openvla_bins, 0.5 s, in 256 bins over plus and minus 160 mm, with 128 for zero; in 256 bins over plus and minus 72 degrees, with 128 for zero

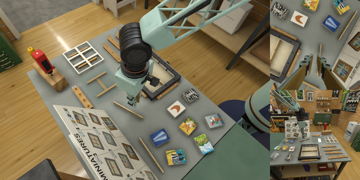R -1 47 750, 0 50 87, -54 73 -42, 17. Base. Camera 1583, 1 -51 -86

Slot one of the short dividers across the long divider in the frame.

121 148 135 128 126 126 25 128 128 128
